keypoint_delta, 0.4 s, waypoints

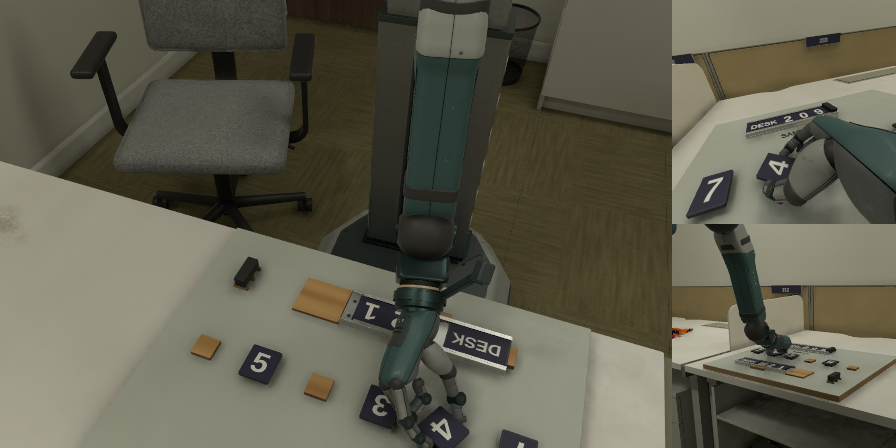R 123 657 323, 45 65 -61, -80 0 -60, 24, tips 15 19 124, 16 72 125, 7 44 65. Camera 689, 0 70 71, 100 0 0

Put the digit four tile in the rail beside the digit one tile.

R500499498503502505496502499t500496500i500503500m500500501
